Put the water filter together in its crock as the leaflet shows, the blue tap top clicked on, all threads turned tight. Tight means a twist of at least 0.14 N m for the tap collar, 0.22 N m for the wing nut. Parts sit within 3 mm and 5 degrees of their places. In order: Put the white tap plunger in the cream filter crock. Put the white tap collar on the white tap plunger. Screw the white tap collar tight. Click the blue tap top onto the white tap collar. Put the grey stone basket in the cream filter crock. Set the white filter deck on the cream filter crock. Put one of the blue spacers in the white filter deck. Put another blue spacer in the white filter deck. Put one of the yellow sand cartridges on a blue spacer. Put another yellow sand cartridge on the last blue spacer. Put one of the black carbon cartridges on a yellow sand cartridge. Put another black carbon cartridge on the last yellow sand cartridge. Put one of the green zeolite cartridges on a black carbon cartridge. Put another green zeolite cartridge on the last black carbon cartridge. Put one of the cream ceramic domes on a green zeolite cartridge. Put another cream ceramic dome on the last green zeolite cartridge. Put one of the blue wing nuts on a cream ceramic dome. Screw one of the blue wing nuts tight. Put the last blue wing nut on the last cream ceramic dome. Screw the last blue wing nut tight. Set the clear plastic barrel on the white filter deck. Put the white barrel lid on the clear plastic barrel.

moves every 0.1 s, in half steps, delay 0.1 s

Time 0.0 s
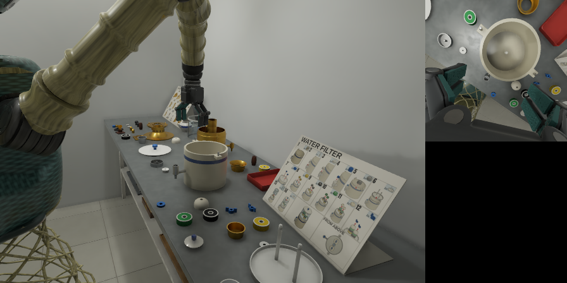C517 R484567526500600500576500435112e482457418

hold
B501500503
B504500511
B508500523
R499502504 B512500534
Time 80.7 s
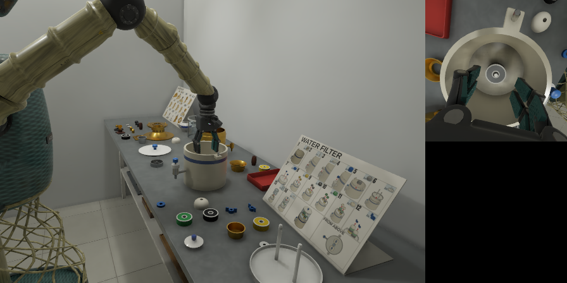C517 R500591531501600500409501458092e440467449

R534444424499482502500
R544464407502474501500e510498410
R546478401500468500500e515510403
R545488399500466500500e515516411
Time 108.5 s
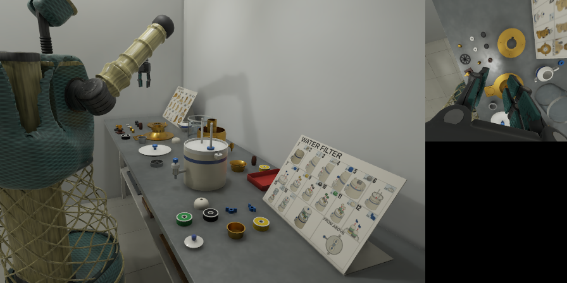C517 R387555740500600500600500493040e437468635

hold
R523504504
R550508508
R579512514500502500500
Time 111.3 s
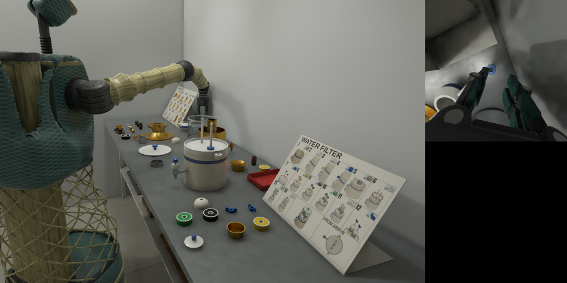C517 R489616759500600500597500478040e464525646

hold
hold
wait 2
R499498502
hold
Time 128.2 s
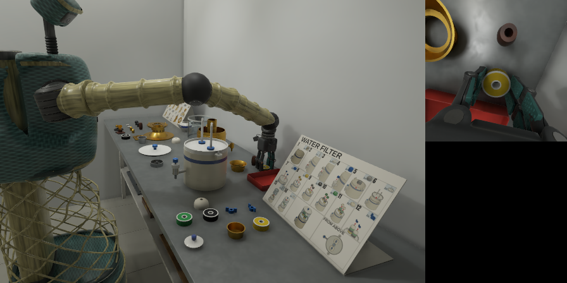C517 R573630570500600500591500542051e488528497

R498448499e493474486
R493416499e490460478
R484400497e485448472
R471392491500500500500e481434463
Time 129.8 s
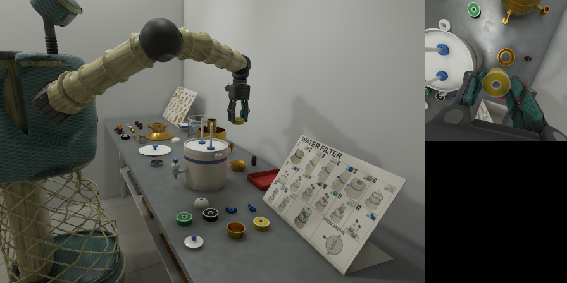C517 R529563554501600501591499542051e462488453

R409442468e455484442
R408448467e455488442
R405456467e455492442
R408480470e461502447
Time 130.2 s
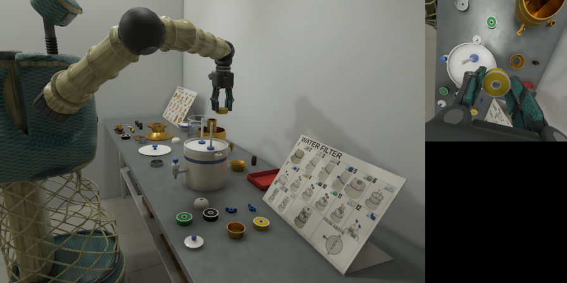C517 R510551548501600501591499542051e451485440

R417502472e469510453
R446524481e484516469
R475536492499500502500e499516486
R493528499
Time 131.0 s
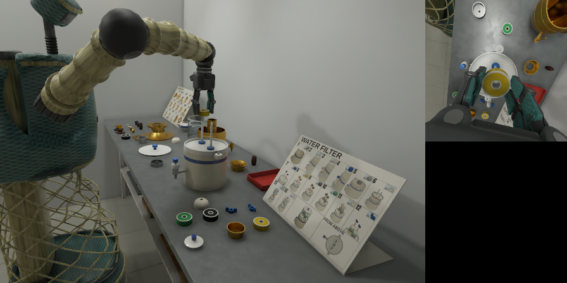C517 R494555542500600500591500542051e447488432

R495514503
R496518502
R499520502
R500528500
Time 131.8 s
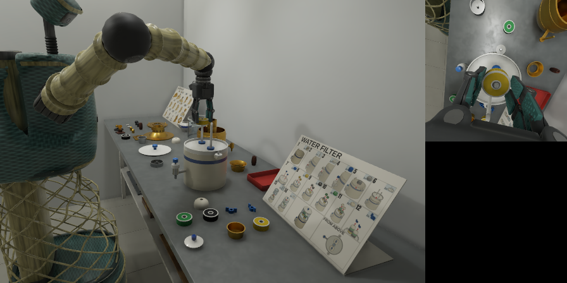C517 R494569543500600500591500542051e451492433

R500574500e516526503
R500560500e513520503
R499540502e510514503
R499520502
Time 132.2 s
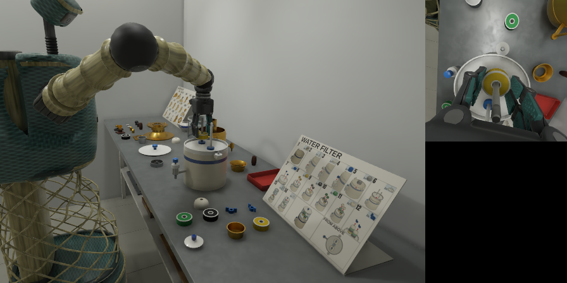C517 R494584543500600500591500542051e454497434

hold
hold
R500500500
R500500500500500500512
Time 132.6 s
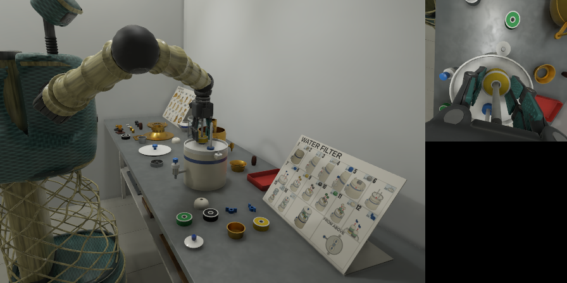C517 R494585543500600500591500542051e454497433

hold
hold
hold
R499490502
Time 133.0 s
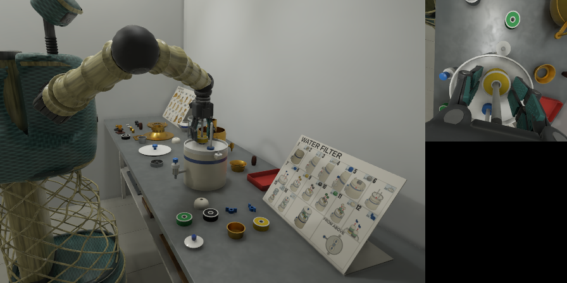C517 R494585543500600500591500542063e454497433

R499472502
R497446500
R497422500
R499408502e481474495
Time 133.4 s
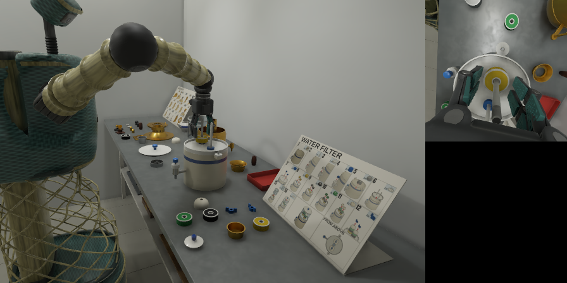C517 R494577542500600500591499542063e451493432

R499404502e483476499
R500416500e486476501
R500438500e490482502
R499462502
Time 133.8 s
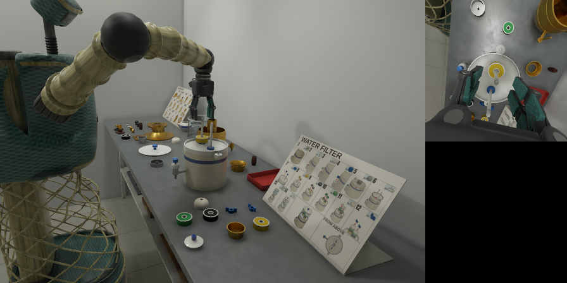C517 R494558542501600501591499542063e448489432

hold
hold
hold
hold
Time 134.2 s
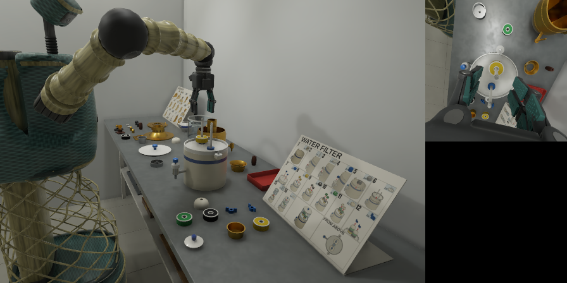C517 R494556543500600500591500542063e447488432

R500498503 B500500496
B501500483
B501500466
R498500496500500500500 B502500452
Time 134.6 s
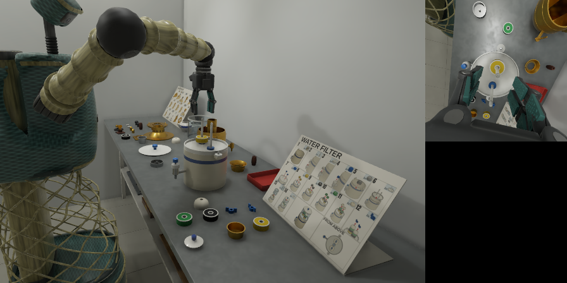C517 R494555537500600500592500538063e441488426

R497498495 B503500443
B503500439
B502500443
B502500455
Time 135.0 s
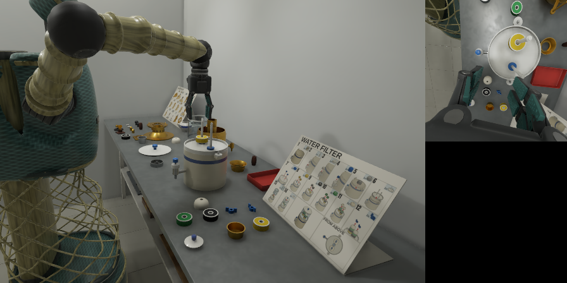C517 R489555508500600500597500522063e419488408

B501500470
hold
R502500507
hold
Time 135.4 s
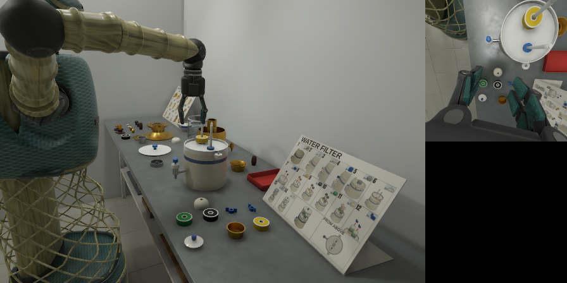C517 R486555496500600500599500515063e411488403

R500500503
hold
hold
hold
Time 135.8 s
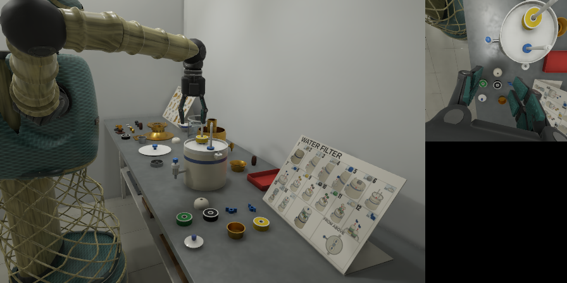C517 R486555497500600500599500515063e411488403

R515510492
R532524480
R551540467
R563550459
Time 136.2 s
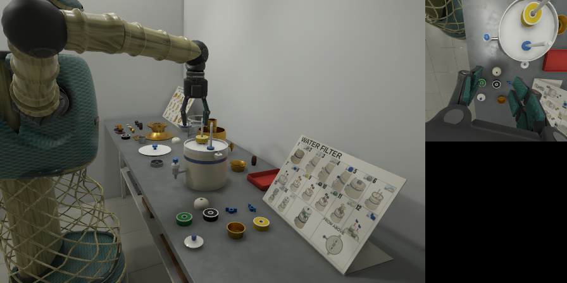C517 R491559494500600500599500516063e413490403

R568554455e523526501
R571554455e527530502
R570556457e527528505
R570558457e528526507
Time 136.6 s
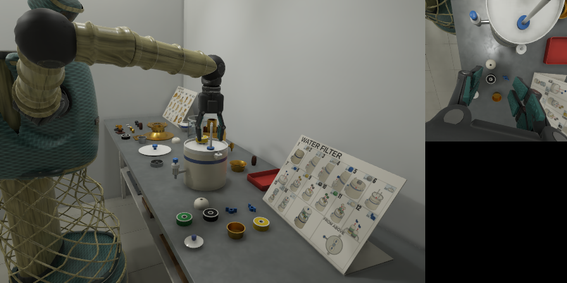C517 R506571484500600500599500515063e419496404

R568558455
R568558455
R567560457
R567562457
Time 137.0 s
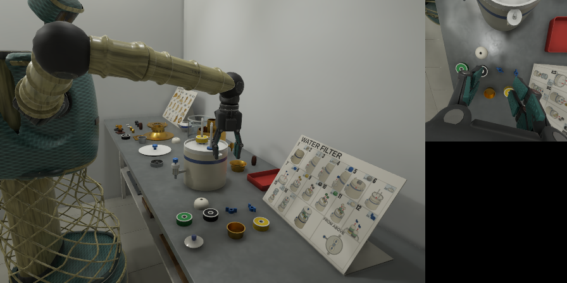C517 R521584474499600500599501515063e426501407

R567564457e535534514
R565564460e537538515
R563570459
R560570462
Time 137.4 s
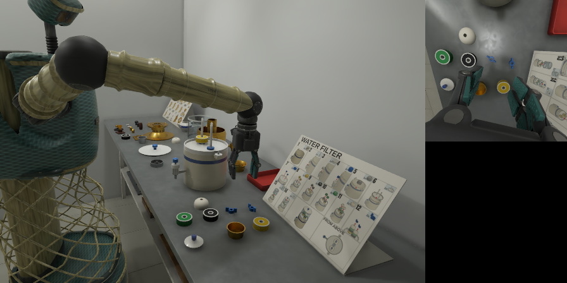C517 R535598465499600500599501515063e434508411

R555574465
R547574472
R531562482e524536512
R516544490
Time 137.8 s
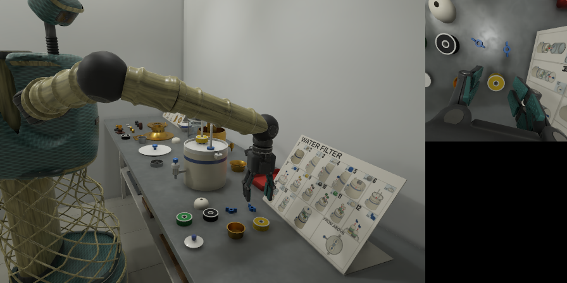C517 R547615457499600500599501516063e442516416

R505520497
R500504503
hold
hold
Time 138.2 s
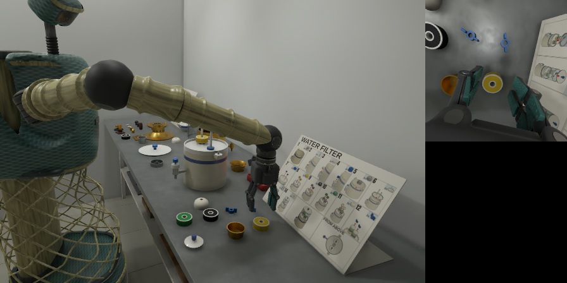C517 R547618457500600500599500516063e443517416

hold
hold
R498498499
hold
R497498500
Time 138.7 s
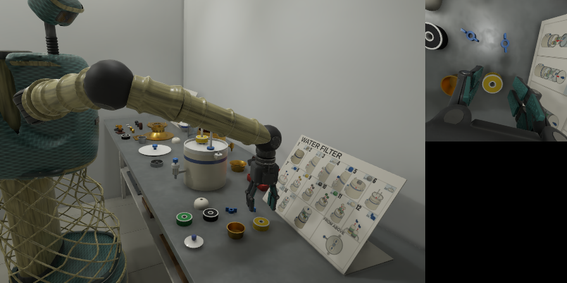C517 R547618457500600500599500516063e442517416

hold
hold
hold
R501506483
R503518466
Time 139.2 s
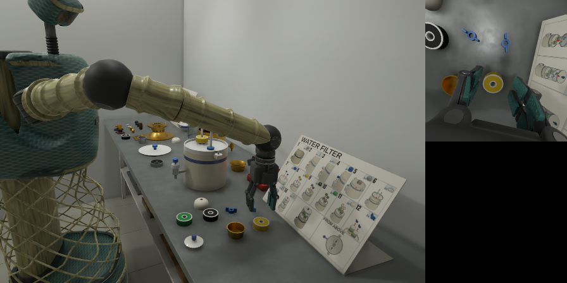C517 R547618456500600500599500516063e442517416

R503534469502500501500
R501546483
R501546496e509524502
R500538500e507524501
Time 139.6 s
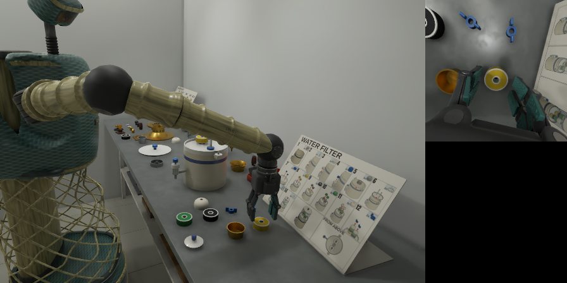C517 R548626451499600500599500516063e443522415

R500520500
hold
R500498503
R500498503498500499460
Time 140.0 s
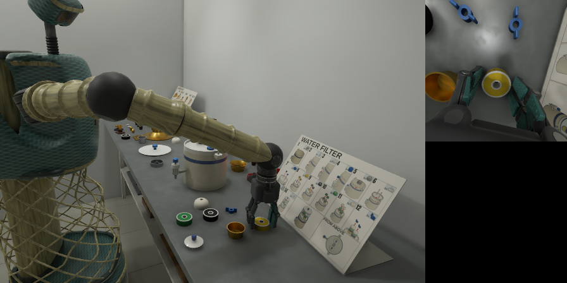C517 R548630450500600500599500516063e444524415

R499498502500500500460
R499498502500500500460
R500498500500500500460
R500498500500500500490
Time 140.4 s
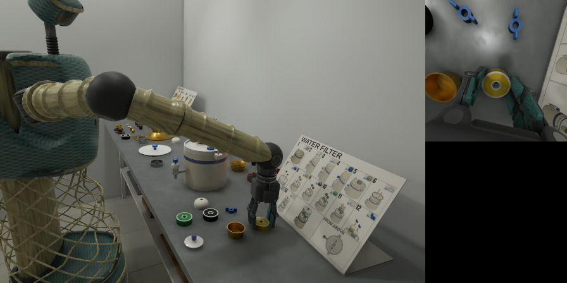C517 R548630451500600500599500516052e444524415

R499498502500500500490
R499498502500500500490
hold
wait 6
R499474502
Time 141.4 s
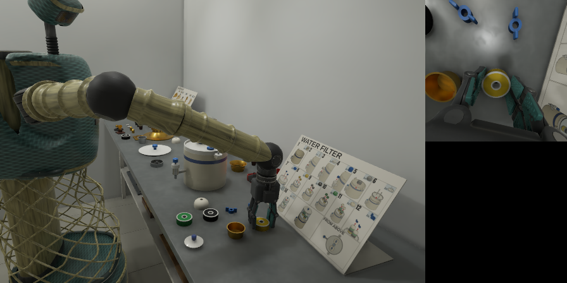C517 R548630451500600500599500516052e444524415

R496448505
R489420517
R482406531e479460491
R474400544
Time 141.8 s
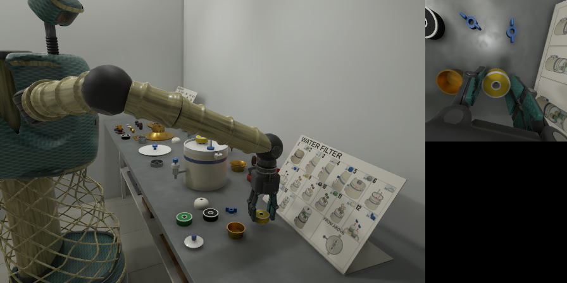C517 R546618453500600500599500516052e440516414

R468404551
R465408557
R464412561e482458500
R462414565e483462502
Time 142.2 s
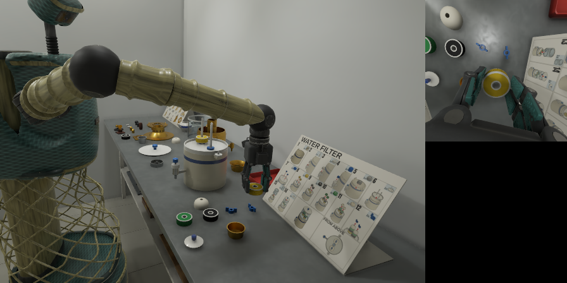C517 R540598464500600500599500515052e435506413

R460418563e486464504
R459420568
R458422569
R458424572
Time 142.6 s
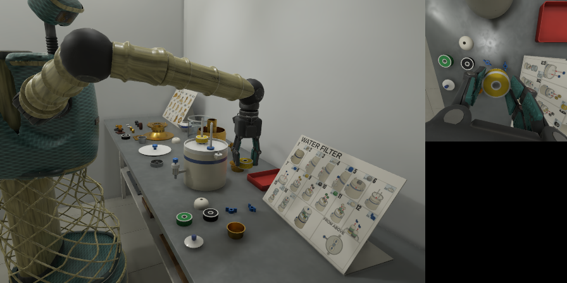C517 R532581477500600500599500515052e432497414

R456424575500500500500e492460516
R454428577e493462518
R454432577e496462523
R455434579e498460527
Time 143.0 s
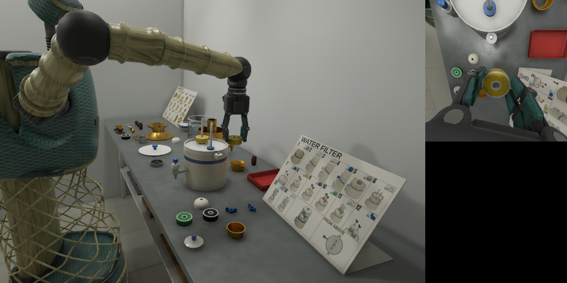C517 R521563495501600500599499515052e430489418

R452438582e498460530
R449444583e500460531
R448454584e503462534
R452474582e507470535
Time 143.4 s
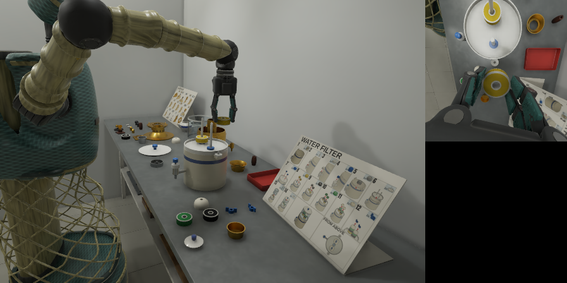C517 R512552510501600500599499515052e430480425

R457498573e510480532
R472520549e512494520
R486530523e512504507
R496524507
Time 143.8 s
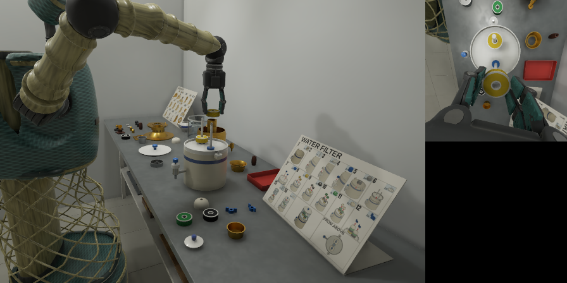C517 R504553523501600500599500515052e432478429

R499510502
R499500502
hold
hold
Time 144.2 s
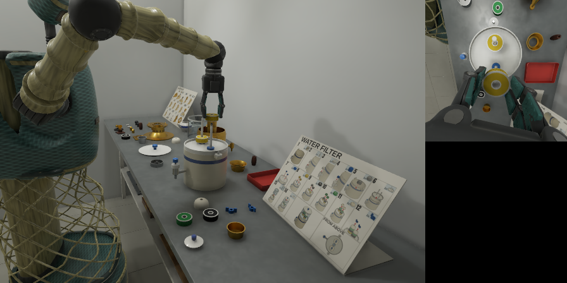C517 R504555524500600500599500515052e432478429

hold
R500500500
hold
R502500501
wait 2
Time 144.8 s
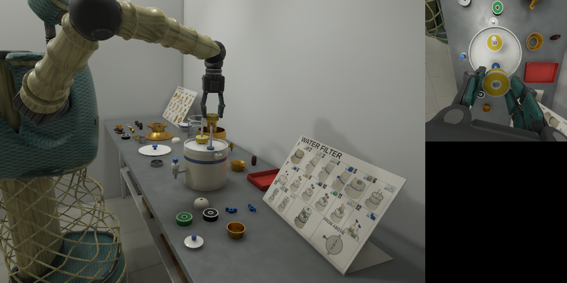C517 R504555524500600500599500515052e432478429

hold
R497506500
R497512500
R499516502
R499520502
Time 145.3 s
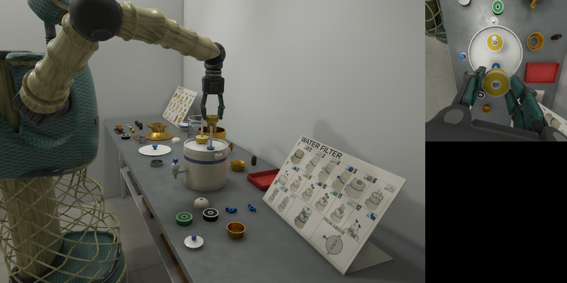C517 R504558524500600500599500515052e433479429

R499530502
R500540500
R500556500e516522500
R502570501e521530499
